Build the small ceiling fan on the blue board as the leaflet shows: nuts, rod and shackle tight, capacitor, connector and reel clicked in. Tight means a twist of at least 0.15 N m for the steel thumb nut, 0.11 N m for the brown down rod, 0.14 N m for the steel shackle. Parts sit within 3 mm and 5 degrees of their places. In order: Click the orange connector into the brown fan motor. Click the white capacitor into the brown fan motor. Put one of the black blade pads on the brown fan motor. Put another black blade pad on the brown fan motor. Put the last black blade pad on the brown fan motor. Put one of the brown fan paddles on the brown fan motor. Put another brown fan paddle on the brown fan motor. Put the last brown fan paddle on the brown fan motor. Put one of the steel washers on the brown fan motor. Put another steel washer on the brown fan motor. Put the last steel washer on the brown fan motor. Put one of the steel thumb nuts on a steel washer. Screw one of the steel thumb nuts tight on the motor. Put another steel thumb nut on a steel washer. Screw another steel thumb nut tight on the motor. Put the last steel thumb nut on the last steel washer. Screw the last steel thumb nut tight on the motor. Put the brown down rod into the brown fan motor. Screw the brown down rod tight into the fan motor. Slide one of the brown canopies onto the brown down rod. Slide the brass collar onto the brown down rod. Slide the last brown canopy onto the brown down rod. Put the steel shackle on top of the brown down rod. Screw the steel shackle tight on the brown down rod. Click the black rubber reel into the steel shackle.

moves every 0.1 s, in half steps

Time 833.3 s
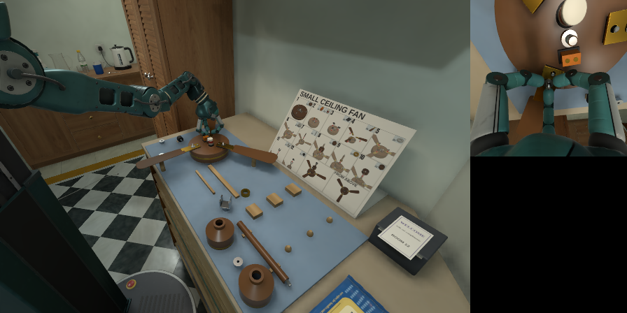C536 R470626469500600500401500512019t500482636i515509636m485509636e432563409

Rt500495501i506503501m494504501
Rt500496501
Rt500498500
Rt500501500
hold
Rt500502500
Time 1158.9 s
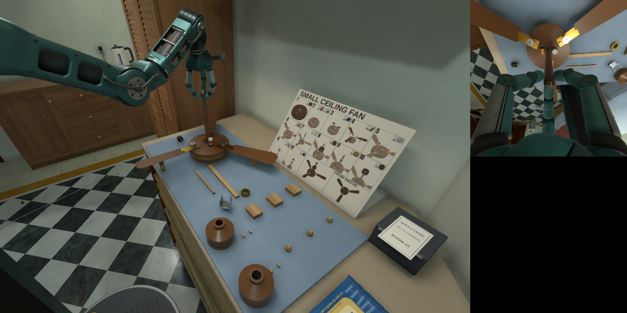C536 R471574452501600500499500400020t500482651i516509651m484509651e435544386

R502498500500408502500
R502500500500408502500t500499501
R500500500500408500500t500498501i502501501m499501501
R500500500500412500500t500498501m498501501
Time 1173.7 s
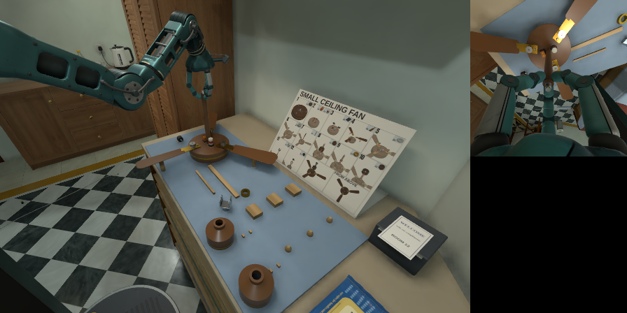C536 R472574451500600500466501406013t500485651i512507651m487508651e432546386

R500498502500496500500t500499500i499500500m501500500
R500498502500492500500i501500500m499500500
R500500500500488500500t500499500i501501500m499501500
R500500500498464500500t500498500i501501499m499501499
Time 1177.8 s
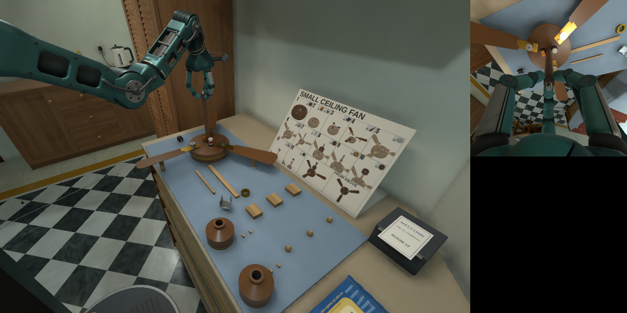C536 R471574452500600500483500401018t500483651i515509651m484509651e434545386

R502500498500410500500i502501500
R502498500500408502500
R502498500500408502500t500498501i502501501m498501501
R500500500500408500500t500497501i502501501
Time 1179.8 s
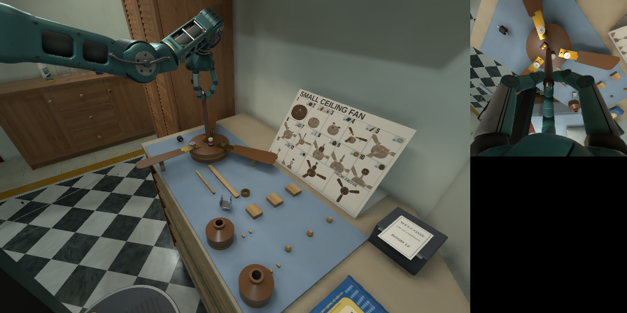C536 R471574451500600500564499423013t500485652i513507651m487507652e443530389

R500502500500590500500t500517490i479488486m522487485
R502502500502590500500t500519489i476486483m524486483
R500502500502592500500t500520488i475485482m526485481
R500500500500592500500t500521488i474485481m527484480
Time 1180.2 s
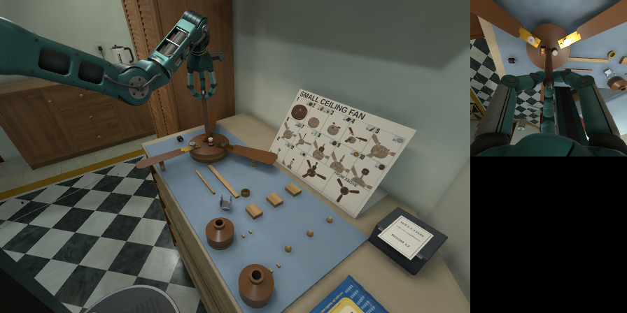C536 R471574451500600500502500400012t500486651i513507651m487507651e437543385

R500500500500590500500
R500500500500564500500
R500500500500528500500
Rt500517490i478487485m522487484
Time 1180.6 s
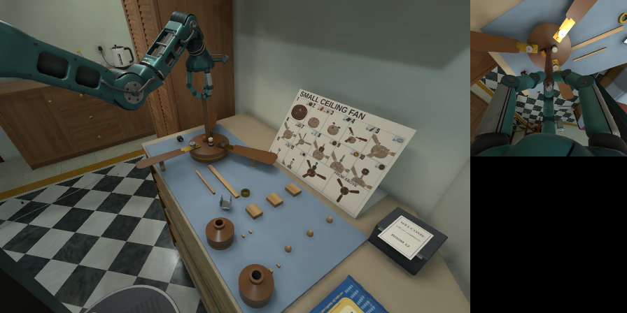C536 R471574451500600500465500406012t500486651i513507651m487507651e432546386

Rt500514493i482489489m519489488
Rt500513493i483490490m517490489
R500500500500498500500t500506497i492495496m508495496
R500500500500496500500t500500499i499500500m501500500
R500498500500492500500t500499500i501500500m499500500
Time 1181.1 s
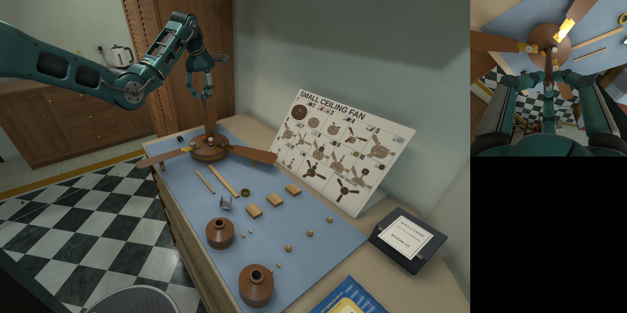C536 R471574451500600500467500406015t500484651i514508652m487508652e432546386

R502500500500488500500t500499500i501501500m499501500
R502500500500464500500t500499499i501501499m499501499
R500500500500432500500t500497499i502501499m498501499
R500500500500414500500t500497500i502501499m498501499
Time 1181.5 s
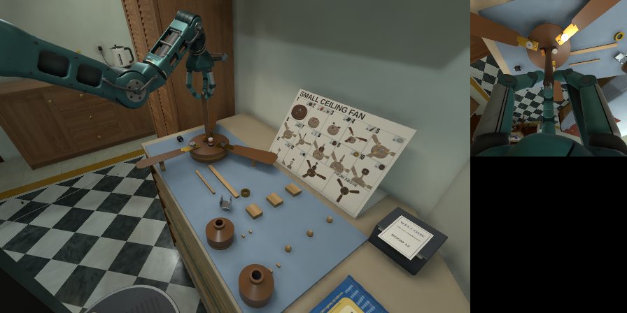C536 R471574451500600500494500400019t500482651i515509651m485509651e435544385

R502498500500408500500i502501500m498501500
R502498500500408500500i502501501m498501501
R500500500500408500500t500498501i502501501m498501501
R500500500500412500500m498501501
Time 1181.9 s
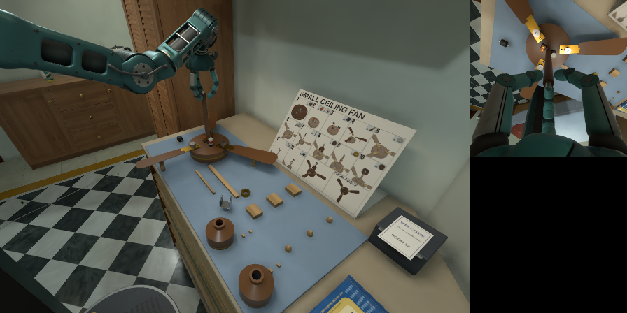C536 R472574451501600500558499418024t500480651i518510652m482510652e441535388

R500498502500416502500t500498501
R500498500500434502500i501501501
R500498500500466500500
R500500500500490500500
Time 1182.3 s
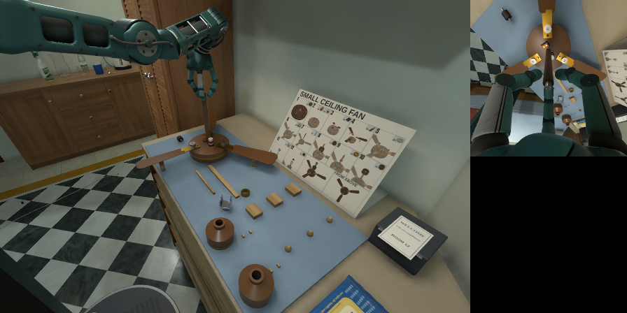C536 R472574452500600500588500453027t500478652i519511652m481511652e445520392

hold
hold
R500502498500502500500t500505500i495497500m504498500
R500502500500504500500
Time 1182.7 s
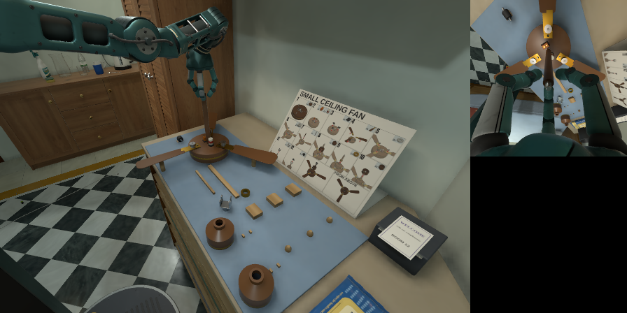C536 R471574451500600500588500453026t500479652i519511653m482510652e445520392

R500500500500506500500t500505500i495497500m504498500
R500498500500506500500t500504500i496498500m504498500
R500500500500508500500t500507497i491495495m508495496
R500502500500518500500t500515492i481489488m519489488
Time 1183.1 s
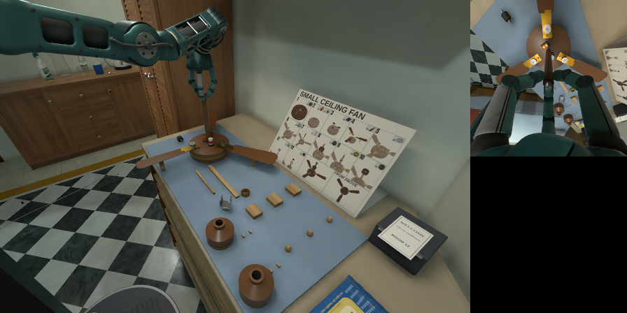C536 R471574452500600500586500450016t500484653i514508653m485509653e445522392

R500502500500546500500t500520488i475485482m525485482
R500502500500574500500t500518490i478487485m523487485
R500500498500588500500
R500500498500590500500m523487484
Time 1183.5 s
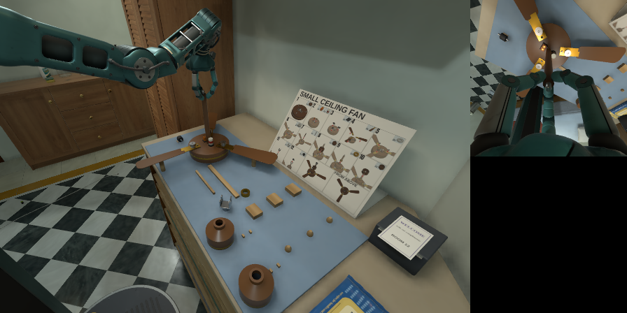C536 R472574451500600500554500416013t500486651i512507652m487508652e441535387

R500500500500592500500i478487484
R500500500500592500500
R498500500500590498500
R498500500500584498500
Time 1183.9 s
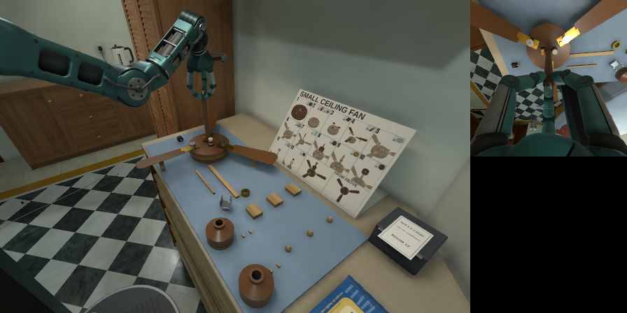C536 R472575451500600500489500401013t500486651i512507651m487508651e435545385

R500500500502554500500
hold
hold
hold
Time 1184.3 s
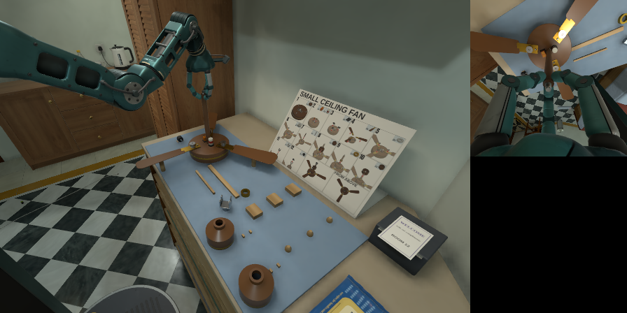C536 R472575451500600501466501406013t500486651i512507651m487508651e432546385

R498500500498498500500t500509495i488493493m513493493
R498498500498496500500t500499500i499500500m501500500
R500498500500492500500i501500500m499500500
R500498500500482500500t500499500i501501500m499501500
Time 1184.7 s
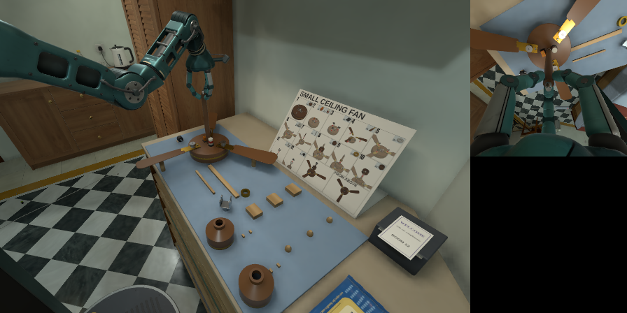C536 R472574451500600500470500405017t500484652i514508652m485509652e433546386

R500500500500454500500t500499499i501501499m499501499
R500500500500426500500t500498499i502501499m498501499
R500500500500410500500t500496500i502501499m497502500
R502498500500408500500t500497500i502501500m498501500
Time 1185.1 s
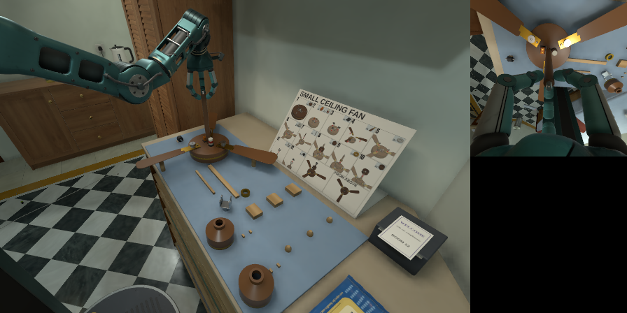C536 R471574451501600500524500403022t500480651i516509651m483510651e437542386

R502500500500408500500t500498501i502501501
R500500500500408502500t500499501i502501501m499501501
R500498500500412502500t500499501i502501501
R502498500500418500500t500499500
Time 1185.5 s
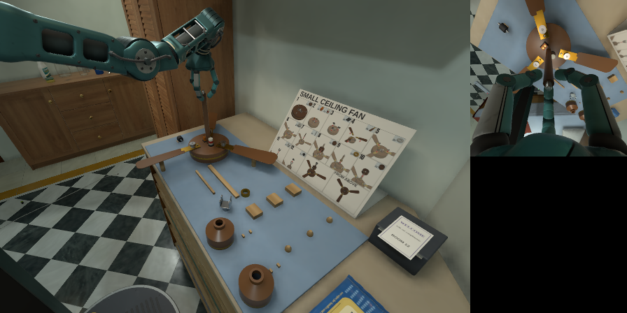C536 R472574451500600500579500438026t500479652i518510652m482511652e443529389

R500500500500444500500t500499500
R498500500500476500500m499500500
hold
R500498500500500500500
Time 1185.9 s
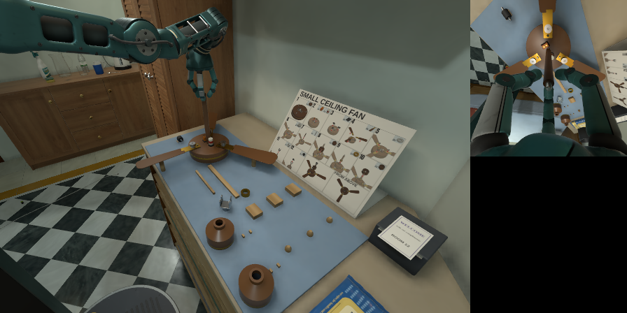C536 R471574452500600500588500453027t500478652i519511652m481511652e445520392

hold
Rt500501500i499499500m501499500
R502502500500502500500t500505500i496498500m504497500
R500500500500504500500
R500500500500504500500t500505500i496497500m504497500
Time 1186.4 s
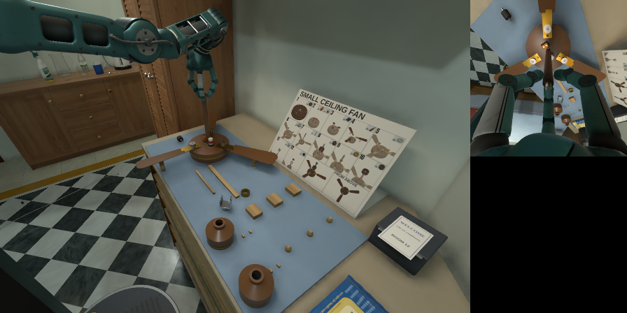C536 R472574452500600500588500452020t500482652i516509653m484509653e445520392

R500500500500504500500i498499500
R500500498500508500500t500508497i490494495m510494495
R500502498500512500500t500514493i482490489m518489489
R500502500500536500500t500514492i482489488m519489488
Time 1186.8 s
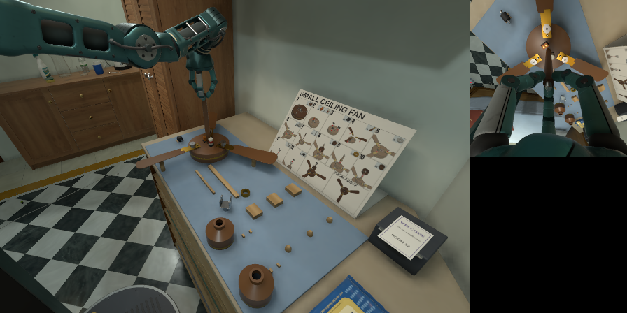C536 R471574451500600500585500447014t500485652i513507652m487508652e445523391

R500502500500568500500t500513493i484490490m517490490
R500502498500586500500m517490489
R500502500500590500500t500515491i481489487m520488486
R500502500500592500500t500518490i477487485m523486484
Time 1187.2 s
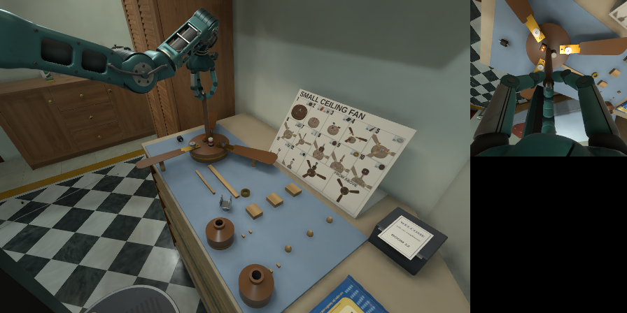C536 R472574451500600500551500414013t500485652i512507651m487508652e440537387

R500500500502592500500t500520488i475485481m526485481
R500500500502592500500t500521488i474485481
R498500500500590500500m527484480
R498500500500564498500
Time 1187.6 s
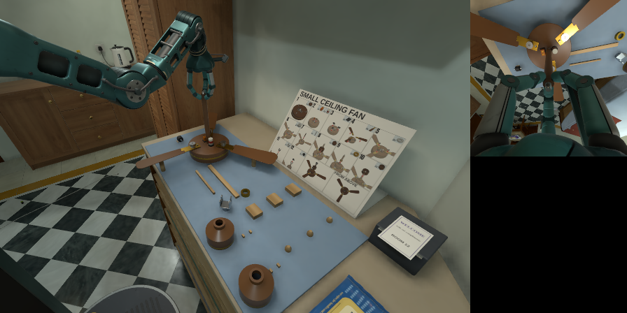C536 R472575451500600500485500401012t500485651i512507651m487508651e434546385

R500500500500528498500
R500500500m526485481
Rt500515492i482489488m519489487
Rt500513493i484490490m517490489
R500500500500498500500t500506497i492495496m508495496
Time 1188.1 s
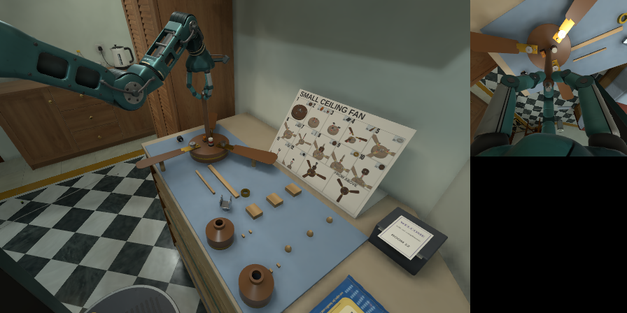C536 R472575451500600500465500406013t500485651i512507651m487508651e432546386

R500498500500496500500t500500499i499500500m501500500
R500498500500492500500t500499500i501500500m499500500
R500500500500488500500t500499500i501501500m499501500
R500500500500464500500t500499500i501501499m499501499
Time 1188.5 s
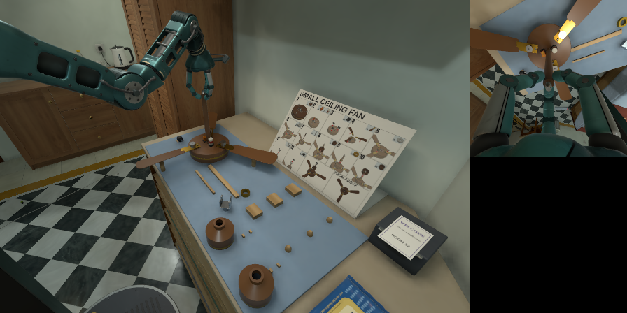C536 R472574451500600500471500404017t500483652i514508652m485509652e433546386

R500500500500432500500t500497499i502501499m498501499
R500500500500414500500t500497500i502501499m498501500
R502498500500408500500t500499500
R502498500500408502500t500499501i502501501m498501501
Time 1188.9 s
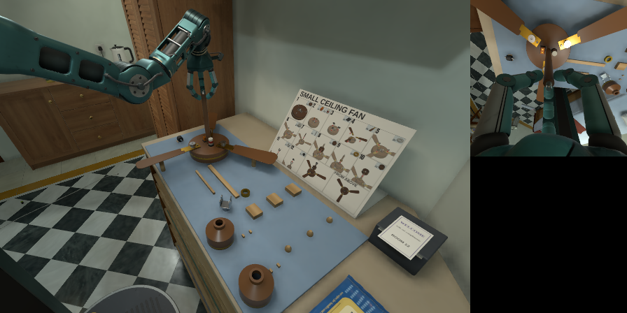C536 R471574451501600500527500404022t500480651i516509651m483510652e438541386

R500500500500408502500t500498501i502501501
R500500500500412500500i502501501
R500500502500416500500i502501501m499501501
R500498502500434500500t500499500m499501500
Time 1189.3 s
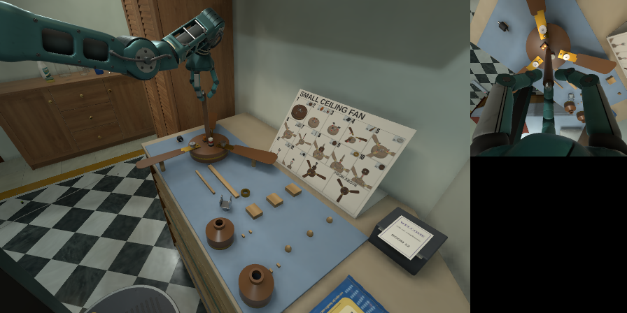C536 R472575452500600500580500440026t500479652i518511652m482511652e444526390

R500498500500466500500
R500500498500490500500
hold
hold
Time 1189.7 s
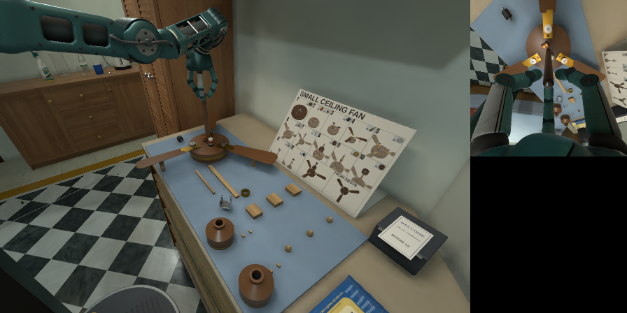C536 R471574451500600500589500453027t500478652i519511652m481511652e445520392

R500500500500504500500t500504500i496498500m504498500
hold
R500500500500504500500t500504500i495497500
R500500500500506500500t500504500i495497500m504498500
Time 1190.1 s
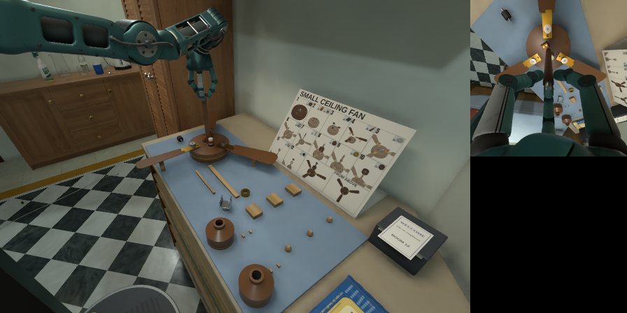C536 R472574452500600500587500451019t500482652i515509653m484509652e445521392

R500502500500510500500t500504500m504498500
R500502500500518500500t500507497i490494494m510494495
R500502500500544500500t500515492i479488486m520488487
R500504500500574500500t500519489i475486482m524486483
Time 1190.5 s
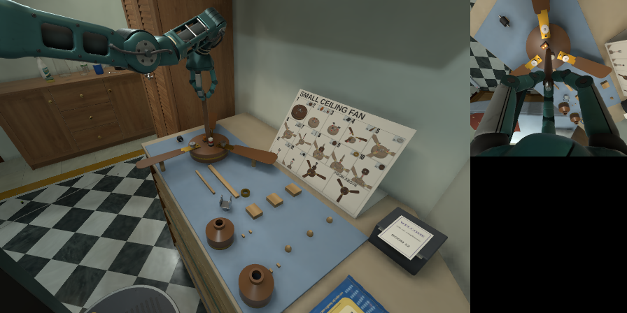C536 R472574452500600500578500437014t500485652i512507652m487508652e444527390

R500502500500588500500t500517490i478487484m522487485
R500500500500592500500
R500500500500592500500t500517490i477487484m523487484
R500500500500592500500t500519489i476486482m524486482
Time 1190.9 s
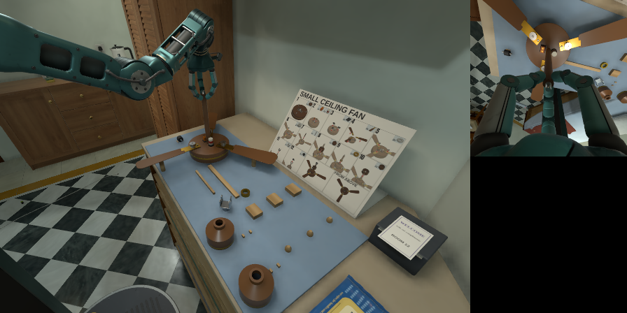C536 R472575451500600500522500402013t500485651i512507652m487508651e438541386

R498500500500590500500i475485482m525485482
R498500500502584498500t500520488i474485481m526485481
R500500502502554498500
hold
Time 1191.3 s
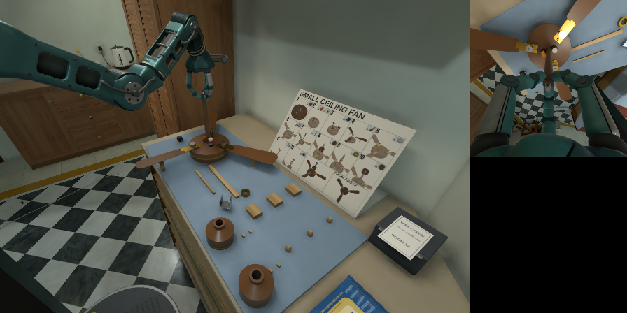C536 R472575451500600501467501406012t500485651i512507651m487507651e432546385

hold
R500500502500500500500i474485480
Rm526485480
Rt500520488
Rt500516491i479488486m521488486
R500498500500498500500t500506497i492496496m507496496
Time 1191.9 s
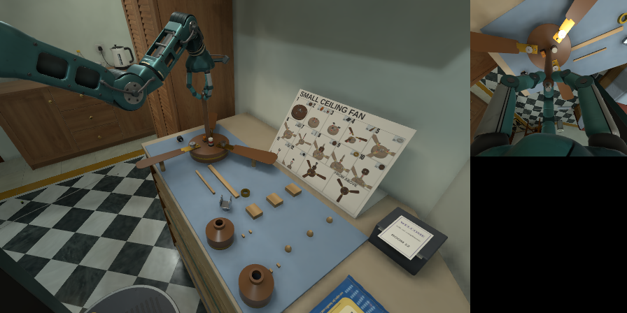C536 R472575451500600500466501406013t500485651i512507652m487507651e432546386

R500498500500494500500t500499500i501500500m499500500
R500498502500490500500t500499500
R500498500500482500500t500498500i501501500m499501500
R500500500498456500500t500498500i501501500m499501500
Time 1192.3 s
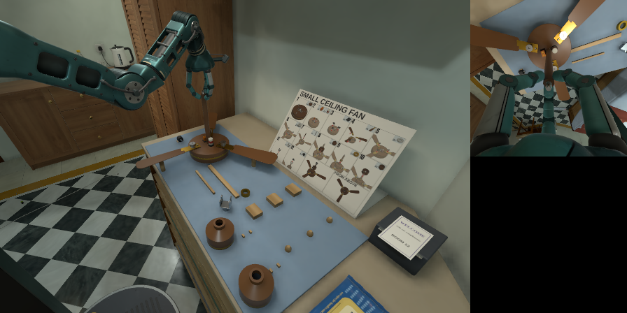C536 R471574451500600500473501404018t500483651i515508652m485509652e433546385

R500500500498426500500t500497499i502501499m498501499
R500500500500410500500t500499500m498501500
R502500500500408502500
R502500500500408502500t500500501i502501500
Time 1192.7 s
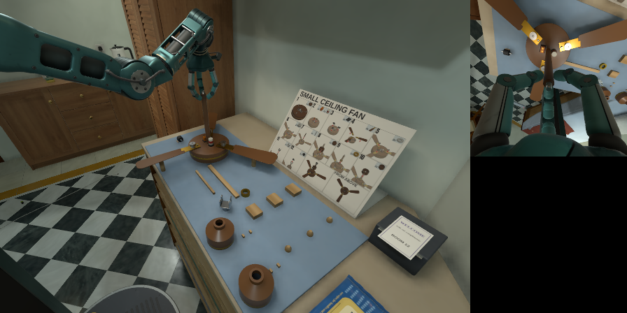C536 R471574452500600499540499408022t500481651i516509651m483510652e439540386

R500498500500408502500t500498501i502501501m498501501
R500500500500412500500i502501501
R502500500500418500500t500498501i502501501
R500500500502444500500t500498500m499501500
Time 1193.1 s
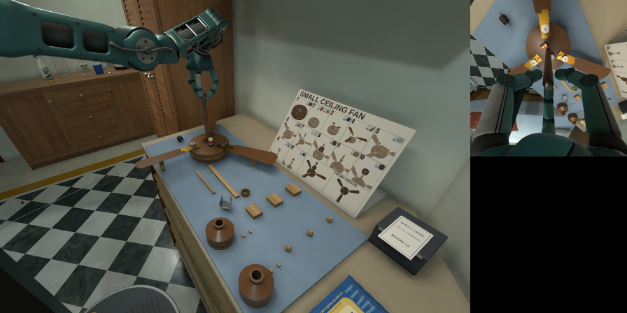C536 R472574452500600500586500449026t500479653i518511652m482511652e445524391

R500498500502476500500
Rt500499500
hold
Rt500501500i499499500
R500500500498502500500t500505500i496497500m504498500
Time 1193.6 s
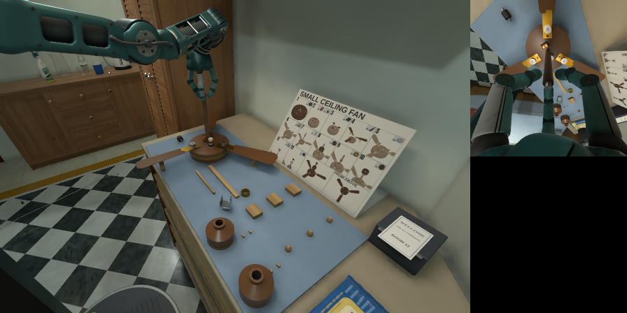C536 R472574452501600501588500453027t500478652i519511652m481511652e445521392

R500500500498504500500
R500500500500504500500t500505500i495497500m504498500
R500500500500504500500t500505500i496498500m504498500
R500500498500508500500t500502499i497498499m502499499
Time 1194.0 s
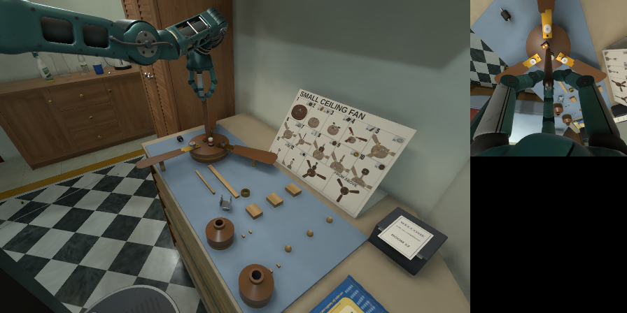C536 R472574452500600500587500451017t500483653i514508653m485509653e445521392

R500502498500514500500t500510495i487492492m513492493
R500502500500536500500t500518490i477487484m523487485
R500502500500566500500t500519489i476486483m523487484
R500500498502586500500t500519489m523487484
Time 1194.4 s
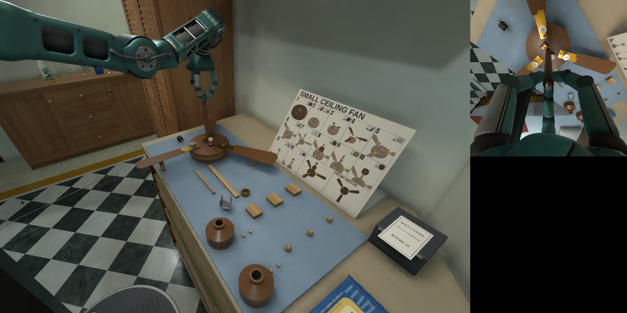C536 R472575452500600499576499435013t500485652i512507652m487508651e443530389

R500500498502592500500i476486483m524486483
R500500500500590500500t500520489i475486482
R500500500500590500500t500520488m525486482
R498500500500592500500
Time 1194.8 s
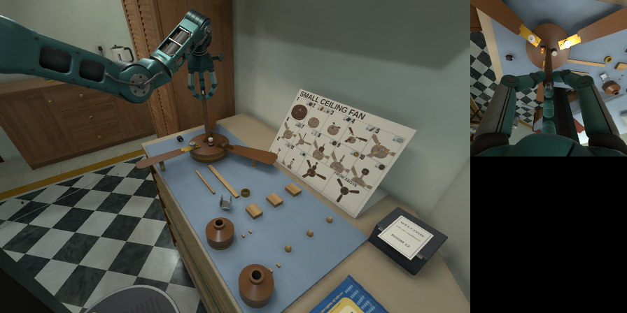C536 R472575451500600500519500402013t500485651i512507651m487508651e437543385

R498500500500590500500
R500500500500564500500i475485481
hold
R498500500500506500500t500520488i474485481m526485481
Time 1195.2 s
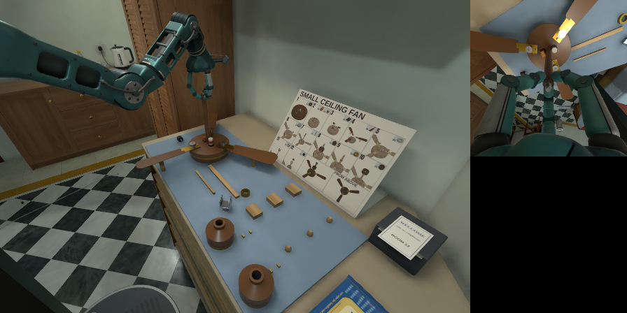C536 R472575451500600500466500406012t500486651i512507651m487508651e433546386

hold
hold
hold
hold
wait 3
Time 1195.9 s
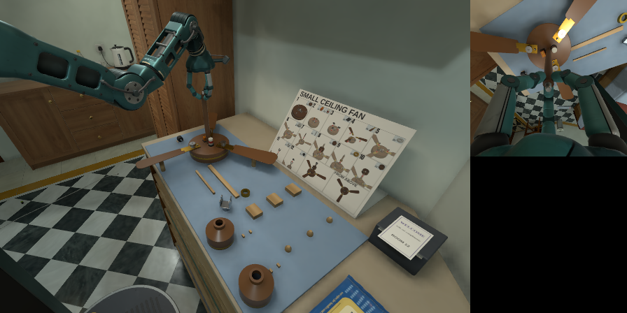C536 R472575451500600500466500406012t500486651i512507651m487508651e432546386

R498498500500498500500t500514493i482490489m518490489
R498498500500496500500t500503499i495497498m505497498
R498498500500490500500t500499500i501500500m499500500
R498498500500482500500t500499500m499501500
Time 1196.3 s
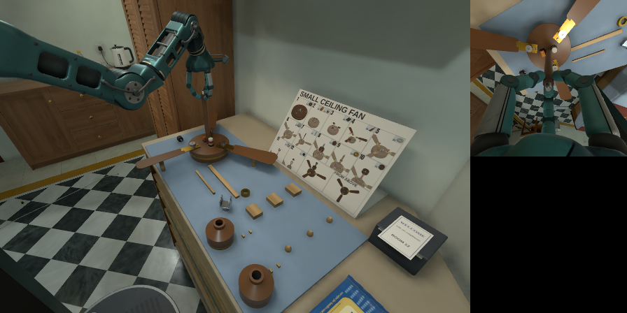C536 R471575451500600500471500404016t500483652i514508652m486508652e433546386

R498498500500454500500t500499499i501501499m499501499
R500500500500426500500t500498499i501501499m498501499
R502500500500412500500t500497499i501501499
R502498500500408500500
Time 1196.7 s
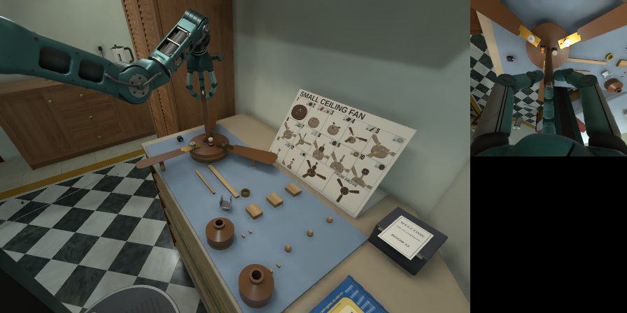C536 R471574451500600499524499403021t500481651i516509651m484509651e437542386

R502498500500408500500t500499500
R500500500500410502500t500499501i502501501m498501501
R500500500500414502500t500499501i503501501
R502500502500418500500t500498501m498501501
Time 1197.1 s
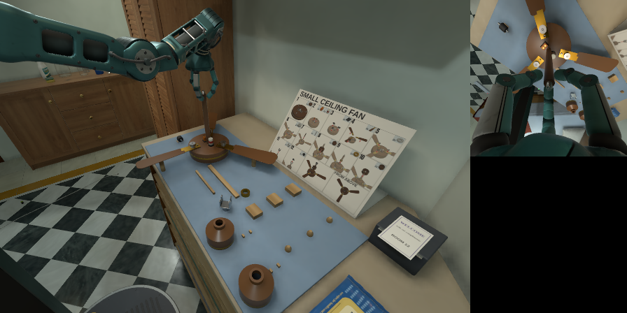C536 R471575451500600500578500438024t500479652i518510652m482510652e443529389

R500498500502442500500m498501501
hold
hold
hold
hold
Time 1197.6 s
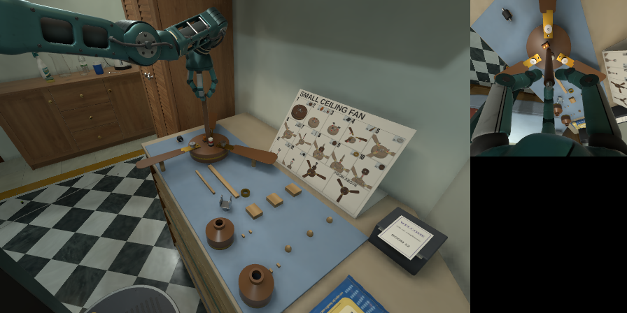C536 R471574451500600500588500453027t500478652i518511652m481511652e445521392

hold
R502502500
hold
R502500500
hold
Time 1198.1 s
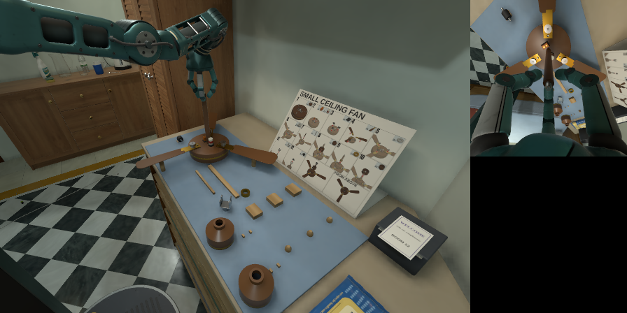C536 R471575451500600500588500453027t500478652i518511652m481511652e445521392

hold
Ri499500500m501500500
R500500500500502500500t500504500i496498500m504498500
R500500500500504500500
R500500500500506500500t500504500i496498500m504498500
